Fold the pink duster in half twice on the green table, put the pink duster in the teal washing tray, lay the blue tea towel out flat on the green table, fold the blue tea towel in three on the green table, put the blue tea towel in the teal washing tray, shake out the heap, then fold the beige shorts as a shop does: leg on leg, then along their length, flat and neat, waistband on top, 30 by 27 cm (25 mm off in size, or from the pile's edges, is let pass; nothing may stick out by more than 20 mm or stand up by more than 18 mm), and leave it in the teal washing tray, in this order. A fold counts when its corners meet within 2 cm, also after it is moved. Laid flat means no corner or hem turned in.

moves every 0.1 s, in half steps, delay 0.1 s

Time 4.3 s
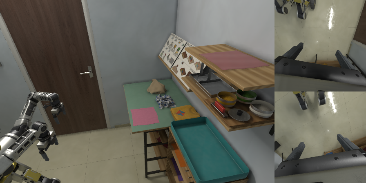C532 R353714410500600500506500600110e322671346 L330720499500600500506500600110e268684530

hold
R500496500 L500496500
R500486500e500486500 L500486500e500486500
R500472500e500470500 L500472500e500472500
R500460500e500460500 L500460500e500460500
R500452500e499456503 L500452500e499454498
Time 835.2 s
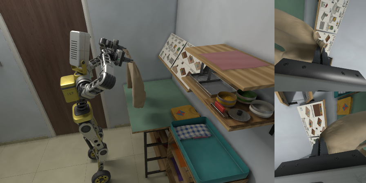C532 R487613535588538529464593488004e451609450 L469613612592537511537407505003e403646651

hold
hold
hold
hold
hold
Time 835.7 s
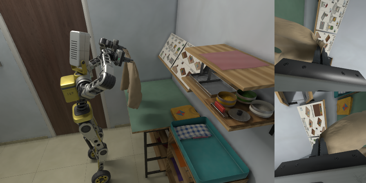C532 R487613535588538529464593488004e451609450 L469613612592537511537407505003e403646651

hold
hold
hold
hold
hold
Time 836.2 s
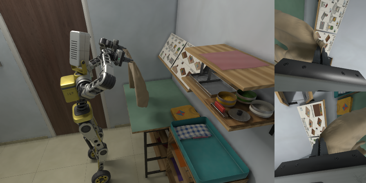C532 R487613535588538529464593488004e451609450 L469613612592537511537407505003e403646651

hold
hold
hold
hold
hold
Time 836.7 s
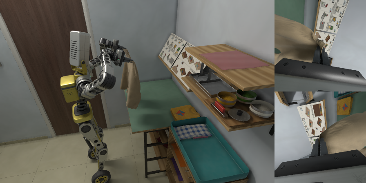C532 R487613535588538529464593488004e451609450 L469613612592537511537407505003e403646651

hold
hold
hold
hold
hold
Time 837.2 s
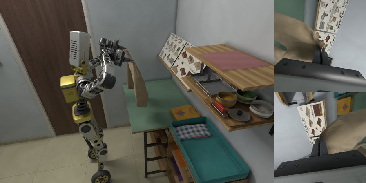C532 R487613535588538529464593488004e451609450 L469613612592537511537407505003e403646651

hold
hold
hold
hold
hold
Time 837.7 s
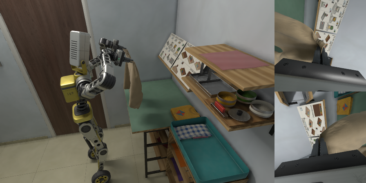C532 R487613535588538529464593488004e451609450 L469613612592537511537407505003e403646651

hold
hold
hold
hold
hold
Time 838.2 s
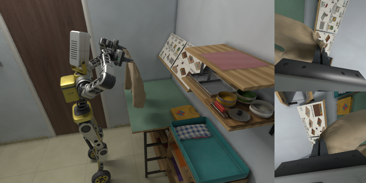C532 R487613535588538529464593488004e451609450 L469613612592537511537407505003e403646651

hold
hold
hold
hold
R503500512 L500500511500498500500
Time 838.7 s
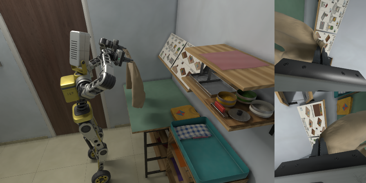C532 R487613535588538529464593488004e451609450 L469613612592537511537407505003e403646651

R509500526500498500500 L501500523500496500500
R515502539500496500500 L504502535500496500500
R517504545500496500500 L505502541500494500500
R518504551501494502500 L506504543501494502500
R519502555499494503500 L505504546501492502500
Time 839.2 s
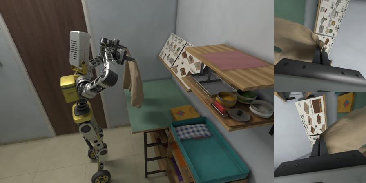C532 R490614544587538531464592487004e454607456 L470614620591538515537407506003e400648653

R520502557498494501500 L506504550498492501500
R520504557500496500500 L506502550498492501500
R520504557500496500500 L506502550501492502500
R520502557500494500500e508494544 L505502548501492502500
R520502557500494500500e508494543 L505504548500494500500
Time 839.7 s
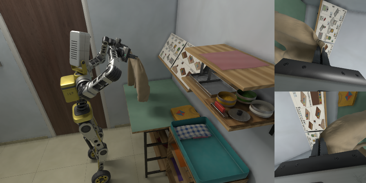C532 R496615559585540535463592485004e458606469 L472615633589540521539408509003e395649656

R519502555500494500500e508498544 L505502548500494500500
R518504551e507502541 L504502544500492500500
R516502543500496500500e506502534 L503502538500494500500
R512500534500496500500e505502526 L504502529500496500500
R509500525e503502518 L502500521500496500500
